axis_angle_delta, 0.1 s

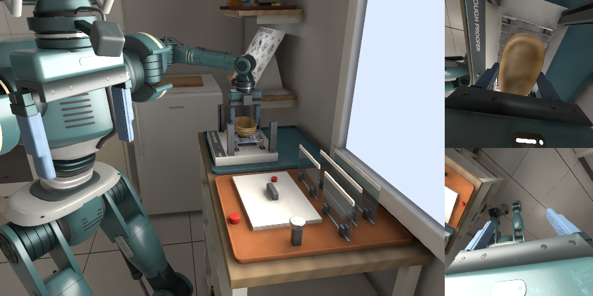R 356 -217 342, 0 0 -100, 0 -100 0, 110. L 193 559 108, 0 0 -100, 79 61 0, 76. Base. Camera 683 -456 501, -46 79 -40, 87 49 -2

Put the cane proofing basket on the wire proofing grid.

left position: 0.0 0.0 -0.1; rotation: -0.29 0.64 0.71 0.7; gripper: 9.0
base: 0.0 0.0 0.0
